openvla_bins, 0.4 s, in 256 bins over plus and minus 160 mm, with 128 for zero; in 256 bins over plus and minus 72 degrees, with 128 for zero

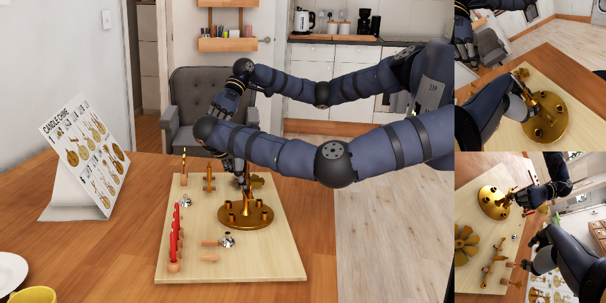R -30 -56 1319, -44 85 29, -10 27 -96, 19, tips 15 23 124, 16 70 125, 7 43 75, -10 40 66, -21 39 59. L 49 83 1160, 27 90 33, -25 40 -88, 10, tips 17 -29 124, 16 -62 125, 7 -45 63, -10 -43 56, -22 -42 51. Base. Camera 592, 1 -94 -35

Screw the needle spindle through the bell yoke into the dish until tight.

128 128 128 128 128 128 50 128 128 128 128 128 128 128 128 128 128 128 128 128 128 128 128 128 128 128 129 128 25 129 138 130 127 118 131 128 128 128 128 128 128 128 128 128 128 128 128
